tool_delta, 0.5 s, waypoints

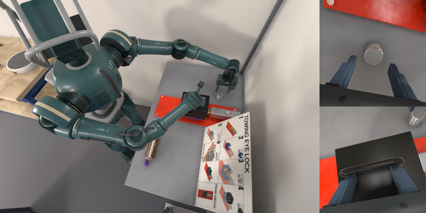R 143 746 487, 15 84 52, 97 -1 -26, 61. L 347 817 603, 0 100 0, -97 0 26, 59. Base. Camera 893, -6 85 52, 100 7 0

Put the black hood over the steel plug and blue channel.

R499500500500501500519 L500501499500500500500 B500500500
